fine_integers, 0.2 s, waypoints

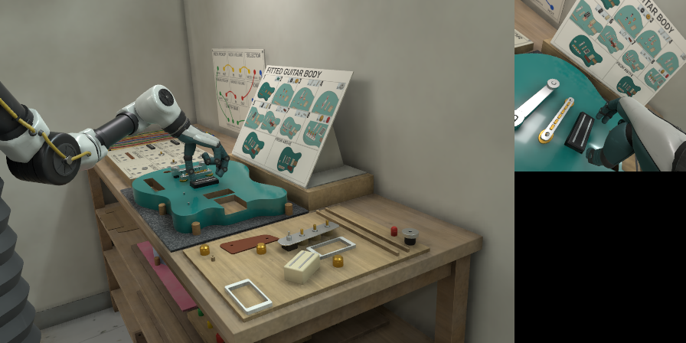R 586 -266 925, 0 -2 -100, 73 -68 1, 53, tips 15 12 125, 24 81 126, 6 80 126, -10 40 66, -22 39 60. Base. Camera -400 -835 1272, 88 38 -30, 38 -92 -7
58631,-26633,92481,28650,12547,-167,5345,1528,1195,12460,2376,8065,12571,634,8015,12568,-1011,4007,6604,-2167,3945,5974,0,0,0

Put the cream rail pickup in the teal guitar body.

55179,-30691,92799,29381,10781,-187,4625,1528,1495,12460,2376,7665,12571,634,7615,12568,-1012,4008,6613,-2149,3952,6000,-5,3,0
